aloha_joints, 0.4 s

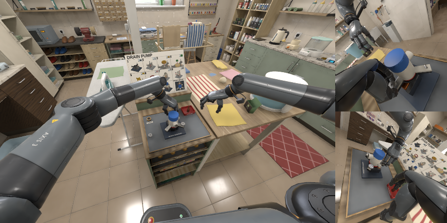R joints 57 88 -63 104 117 -48 -39, 570 -307 166, 1 1 -100, 55 84 1, 70, tips 16 3 124, 27 90 125, 6 90 125, -13 40 67. L joints 81 21 -77 55 119 -62 -64, 614 -80 102, 0 0 -100, 22 97 0, 16, tips 18 -30 123, 25 -63 124, 6 -61 124, -14 -43 56. Torso joints 704. Base. Head -6 46. Camera 130 -9 621, 70 -8 -71, -11 -99 0
[1.406, 0.360, -1.340, 0.968, 2.077, -1.077, -1.113, 0.16, 0.018, -0.030, 0.123, 0.025, -0.063, 0.124, 0.006, -0.061, 0.124, -0.014, -0.043, 0.056, 0.989, 1.539, -1.096, 1.811, 2.036, -0.831, -0.678, 0.73, 0.016, 0.003, 0.124, 0.027, 0.090, 0.125, 0.006, 0.090, 0.125, -0.013, 0.040, 0.067, 0.704, 0.000, 0.000, 0.000, -0.111, 0.794]

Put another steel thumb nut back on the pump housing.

[1.406, 0.355, -1.339, 0.960, 2.076, -1.079, -1.116, 0.21, 0.018, -0.027, 0.124, 0.025, -0.065, 0.125, 0.006, -0.064, 0.124, -0.013, -0.043, 0.056, 0.989, 1.538, -1.096, 1.810, 2.037, -0.832, -0.679, 0.73, 0.017, 0.004, 0.124, 0.028, 0.090, 0.125, 0.006, 0.090, 0.125, -0.013, 0.040, 0.067, 0.704, 0.000, 0.000, 0.000, -0.113, 0.794]
